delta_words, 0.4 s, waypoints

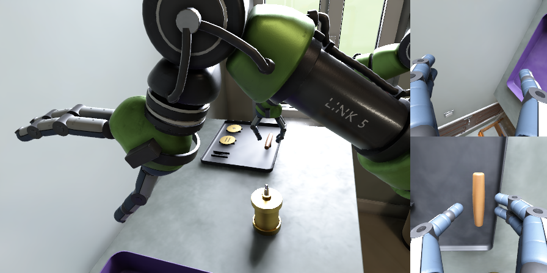R 171 552 869, 1 100 0, 96 -1 -28, 49, tips 0 -33 145, 12 33 147, -12 33 147. L -171 192 262, -88 46 15, 45 89 -8, 126, tips 0 75 145, 12 -74 147, -12 -74 147. Base. Camera 598, -6 51 86, 99 12 0

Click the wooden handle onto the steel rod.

R down 10 tipaway 0 close 18t500513498i500490498m500490498 L near 1 tipaway 0 B500499500
